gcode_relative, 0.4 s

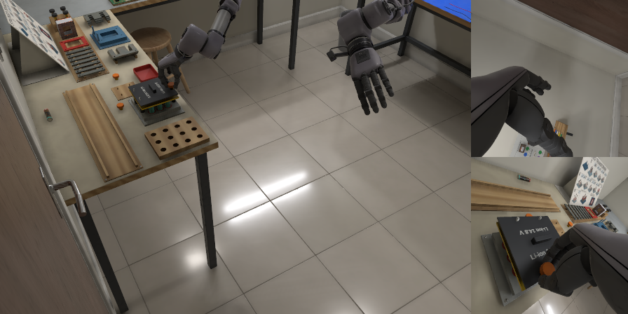R 259 -365 900, 1 1 -100, -10 -99 -1, 19, tips 15 30 124, 22 64 125, 5 64 125, -12 43 56, -28 40 50. L 480 333 1119, 34 53 -78, -92 2 -39, 96, tips 15 12 123, 26 -105 124, 5 -106 125, -16 -106 122, -40 -102 103. Base. Camera 1427 305 1778, -68 -25 -69, -32 95 -2

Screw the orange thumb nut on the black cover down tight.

T1 G91 G1 X0.5 Y-0.9 Z-0.3 A0.0 B0.1 C-41.3 S4.3
